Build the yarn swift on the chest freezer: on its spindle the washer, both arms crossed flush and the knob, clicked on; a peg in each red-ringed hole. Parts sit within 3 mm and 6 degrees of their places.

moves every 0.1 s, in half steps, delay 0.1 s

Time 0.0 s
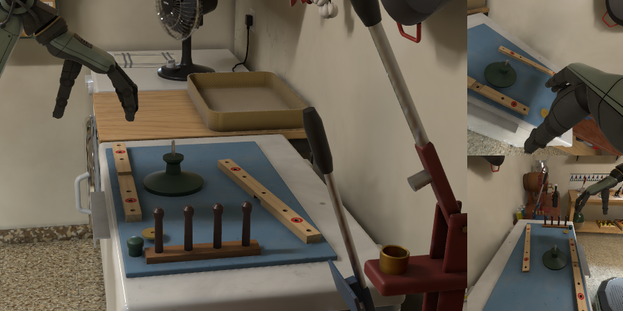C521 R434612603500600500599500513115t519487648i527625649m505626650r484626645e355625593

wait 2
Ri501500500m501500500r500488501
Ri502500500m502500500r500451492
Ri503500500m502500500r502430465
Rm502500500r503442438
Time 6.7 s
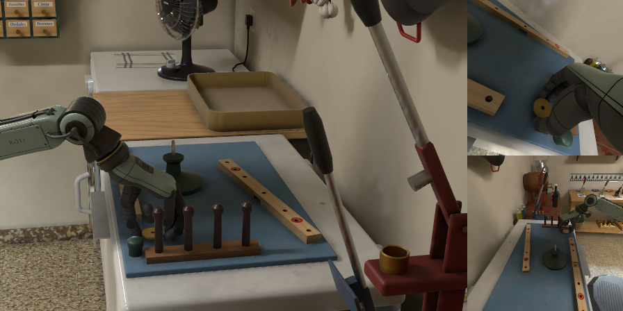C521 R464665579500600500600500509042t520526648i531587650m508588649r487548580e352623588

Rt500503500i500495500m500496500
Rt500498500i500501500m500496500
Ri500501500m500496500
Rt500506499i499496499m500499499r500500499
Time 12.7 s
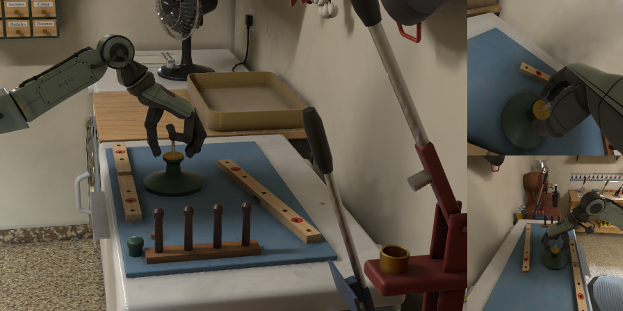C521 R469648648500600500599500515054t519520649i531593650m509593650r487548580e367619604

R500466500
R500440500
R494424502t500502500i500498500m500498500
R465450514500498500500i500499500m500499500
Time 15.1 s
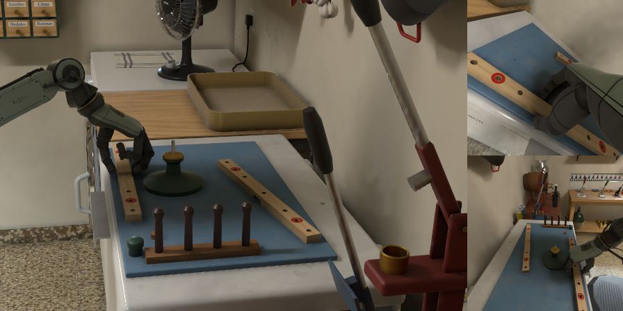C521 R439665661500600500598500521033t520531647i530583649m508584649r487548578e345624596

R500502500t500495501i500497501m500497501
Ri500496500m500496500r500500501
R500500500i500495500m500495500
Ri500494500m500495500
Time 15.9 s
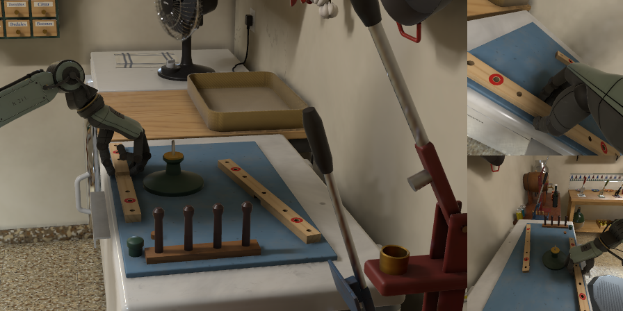C521 R439665661500600500598500521032t520526649i531578650m508575650r487549580e345624596

Rt502528493i498484496m499489495r500500496
Rt504541486i497479493m499483491
Rr500500496
Rt504540486i498480493m499481491r500500497
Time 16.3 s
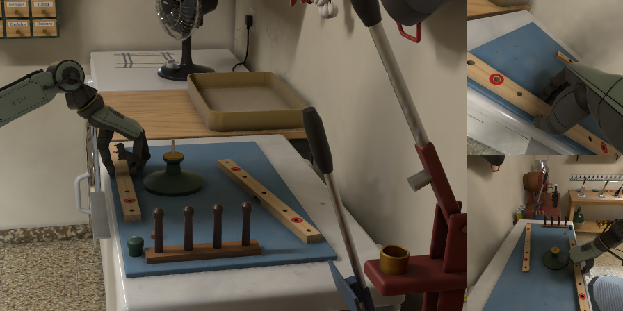C521 R439665661500600500598500521026t520529648i530574650m509574650r487549576e345624596

Rr500500497
Rt504540485r500500497
Rr500501497
hold
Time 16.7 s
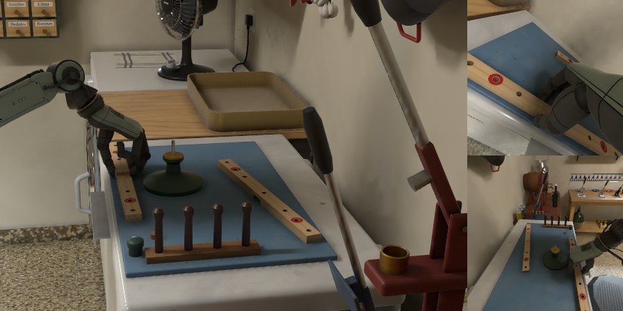C521 R439665661500600500598500521025t520530649i532574650m509574650r487549572e345624596

R500498500i496480492r500501497
R500496500
R500484500
R500472500r500501498
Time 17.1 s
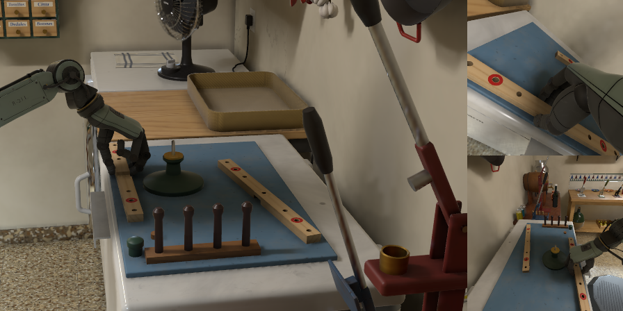C521 R439664661500600500598500521025t520530648i531574650m509575650r487550569e345624596

R500466500
R500468500
R500478500
hold
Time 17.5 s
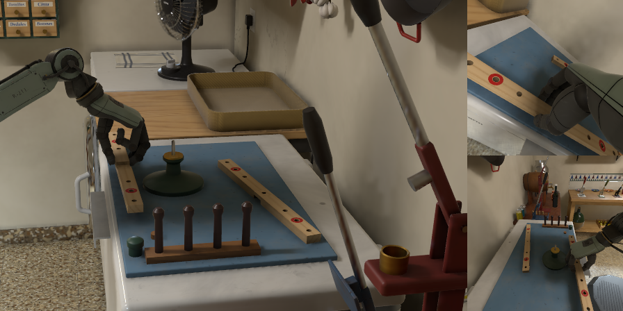C521 R439658661500600500598500521025t520530648i531574650m509575650r487551567e346624597

hold
hold
R504484500
R510466498
R531444496
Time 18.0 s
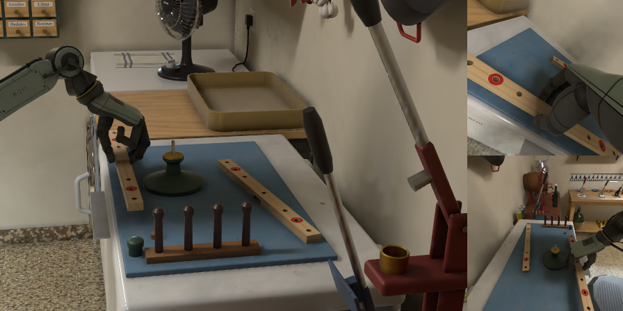C521 R440655661500600500598500521025t520530648i531574650m509575650r487551567e348623598

R552432494498500501500
R569430493496500500500
R577436492
R579442492
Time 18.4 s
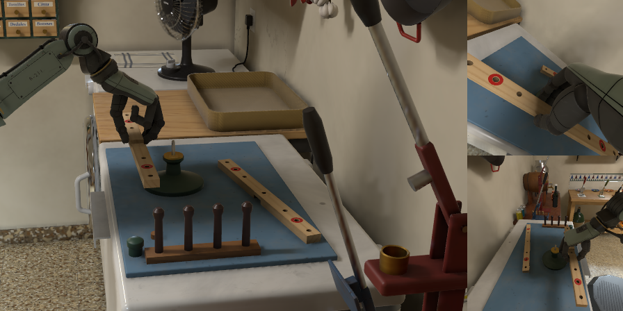C521 R452641660500600499598500521025t520530648i531574650m509575650r487551567e361620606

R574448491497500499500
R556470494
R535494496497500499500t505540485r500501500
R514504498
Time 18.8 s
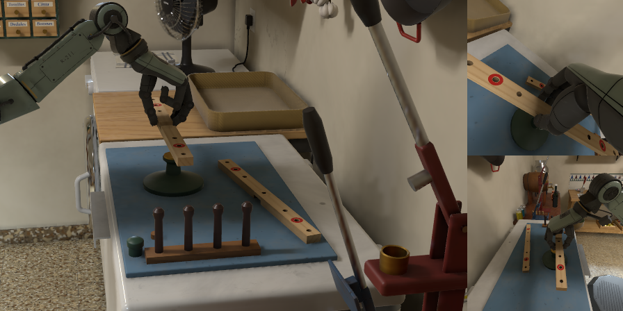C521 R465633658500600498598500521025t520530648i531574650m509575650r487551567e371616610

hold
hold
hold
R504506498502504499500
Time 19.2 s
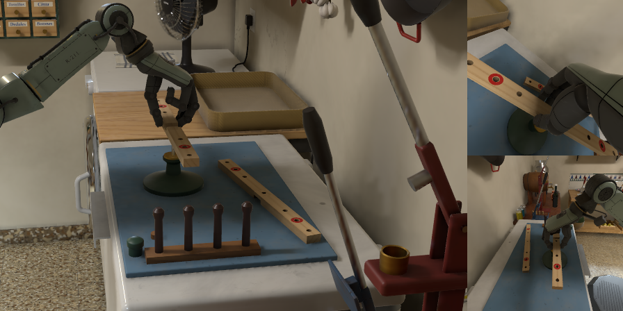C521 R467634658501600497598500521025t520530649i531574650m509575650r487552567e373616610

R506512500502508499500
R504518500
R501524502
R500530500
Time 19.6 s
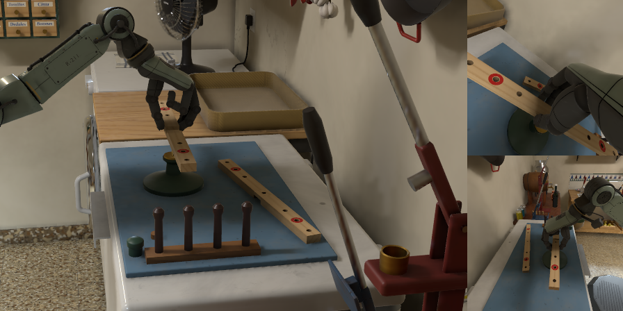C521 R468637658501600498598500518025t520530649i531574650m509575650r487552567e371617610

R500530500
R499530498
R497526499
R498518501
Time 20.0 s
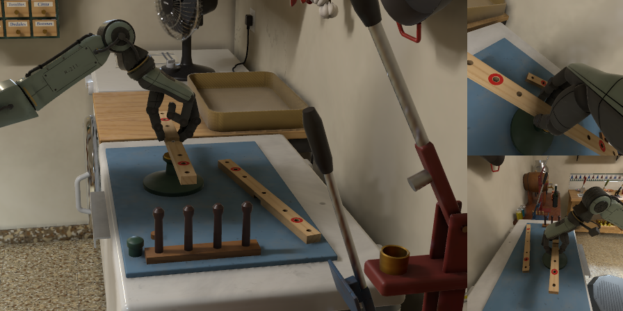C521 R468644658501600498598500518025t520530649i531574650m509575650r487552567e369618608

R500512500
Rt506540485i497479492
R500500500
hold
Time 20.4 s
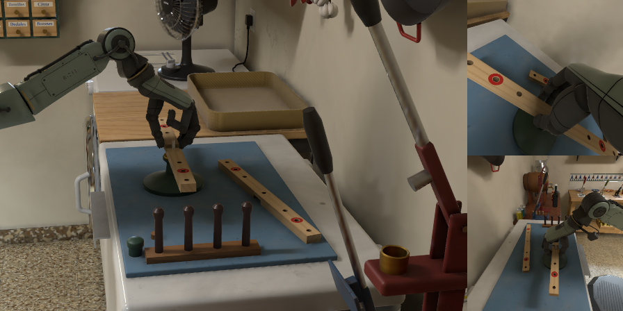C521 R468646658501600498598500518025t520530649i532574650m509575650r487552567e369618608

hold
R500500500t503521495i497490497m498490496
R500502500t499500500i499500500m500499500
Rt500499500i500501500m500501500
hold
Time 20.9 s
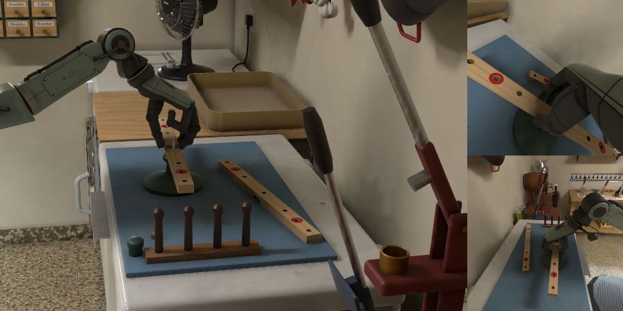C521 R468647658501600498598499518028t520527649i531575650m509575650r487552567e369618608

Rt500500499i501501500m500501500
hold
Rt500497499i500505499m500505499r500500501
Rt500495500i499510499m500510499r500498505
Ri499509500m499509500r500499506
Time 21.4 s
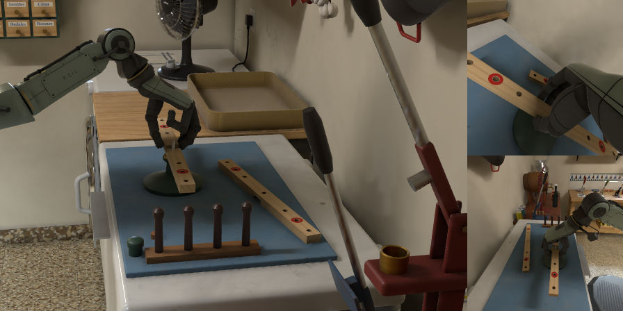C521 R468647658501600498598500518035t520525648i532578650m509579650r487552568e369618608

Rt499500501r500499506
Rt499503500r500499506
R500498500t500501500i500503500m500503500r500498505
R500482500i500504500m500503500r500498504
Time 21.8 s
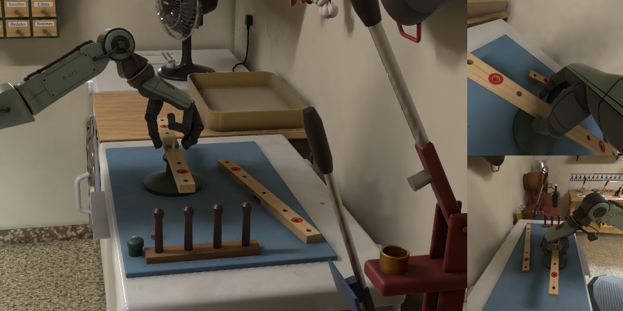C521 R468647658501600498598500518043t519524648i531586650m508587650r487550576e369618608

R502462499t500499500
R505436496
R513424490r500500501
R542454472501494502500
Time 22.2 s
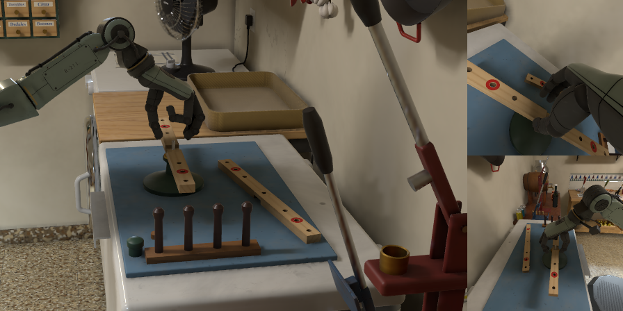C521 R469639658501600498598499518047t520523648i531589650m509589650r487548579e371617609

R569496452501490502500
R581524445503490501500
R579534446502490499500
R578538447500490500500
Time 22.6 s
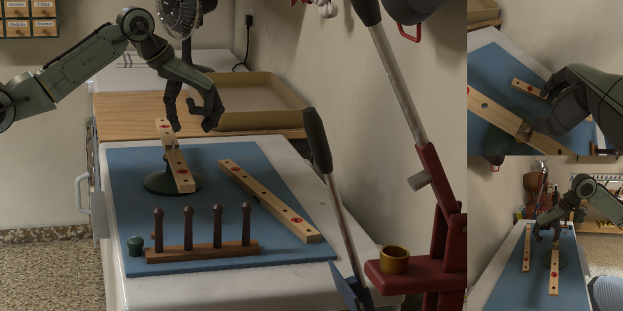C521 R484636648500600499597500525047t520523648i531590650m509589650r487548580e383612607

R578538447502492499500
R578538447501492497500
R577538445501490497500
R578538447501490497500
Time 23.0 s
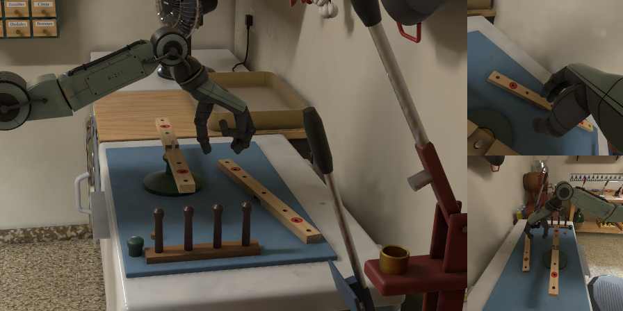C521 R501644636500600499595501532047t520523648i531590650m509589650r487548580e394606602

R576538447501492497500
R569534452499492498500
R562530457500492500500
R552526464502494499500
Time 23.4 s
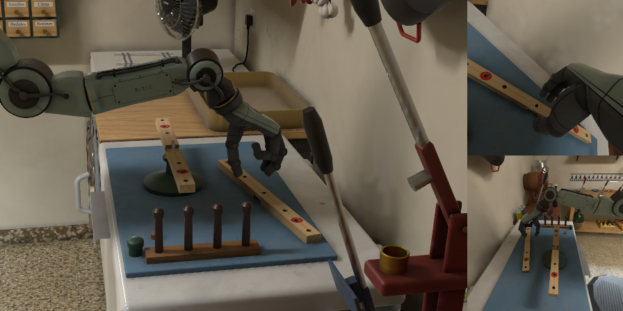C521 R515651626499600499593501538047t520523648i531590650m509589650r487548580e404599599

R541520473501496497500
R524512484
R508504494
hold
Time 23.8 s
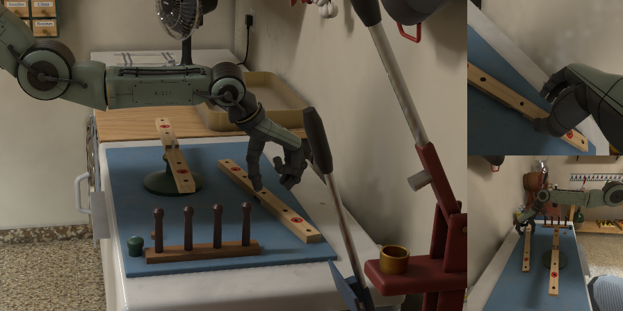C521 R524655620499600500591501541047t520523648i531590650m509589650r487548580e414590596

hold
hold
R500512500t500503500i499496500m500496500
R500524500t500504500i499498500m500497499
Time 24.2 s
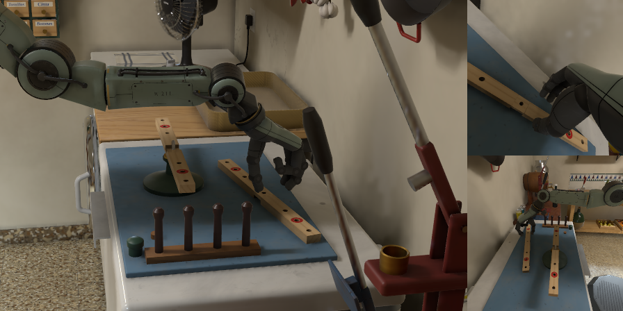C521 R525656620500600500591500541047t520523648i531589650m509589650r487548580e414590596

R500532500t501516498i499492499m499492498r500501497
R500534500t500501500i500498500m500499500r500501500
R498532501t500507499i500495500m500496500r500500499
R500524500t499496501i501501501m500501501r500499502
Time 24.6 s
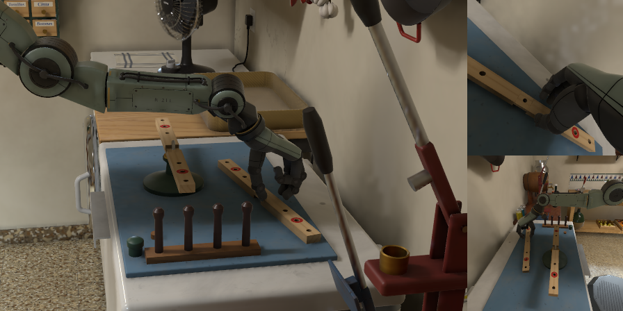C521 R525663620500600500591500541033t520532648i530584650m508584649r487549579e415589596

R500512500t500497500i500497500m500497500
R500504500t500496501i500495500m500496501r500500501
R500502500
Ri500499500m500495500
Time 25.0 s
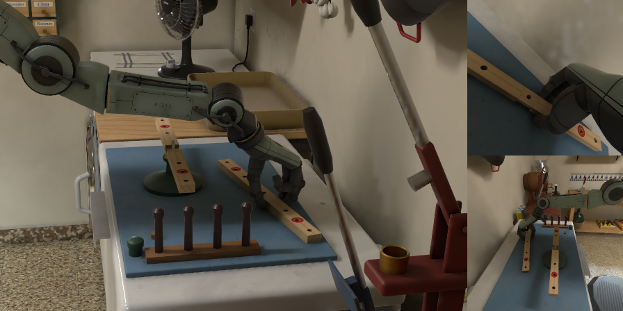C521 R525665620500600500591500541033t520529648i531581650m508581650r487548580e416588596

Ri500502500m500494500
Ri500502500m500494500
Rt501515497i499492498m500494497r500500498
Rt502531491i498484496m499489494r500500496
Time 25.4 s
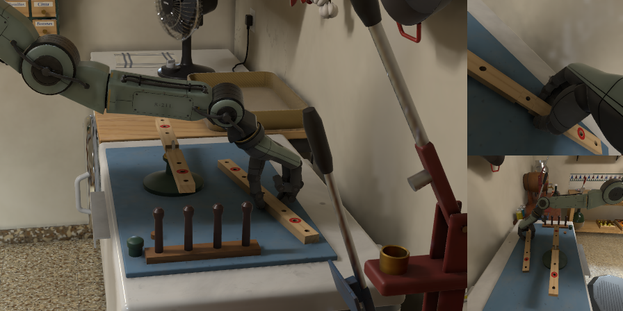C521 R525665620500600500591500541032t520527649i531580650m508576651r487548580e416588596

Rt504542484i498480493m499483491
Rt504539485i498483494r500500496
R501496502t504539485i498481494m499481491r500500497
R500484500r500500497
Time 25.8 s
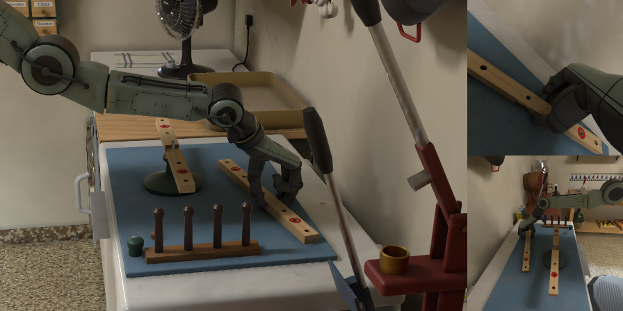C521 R524665620500600500591500541026t520532648i530576649m509576650r487548575e415588596

R500472500r500501497
R500466500
R500468500500498500500r500501497
R500478500
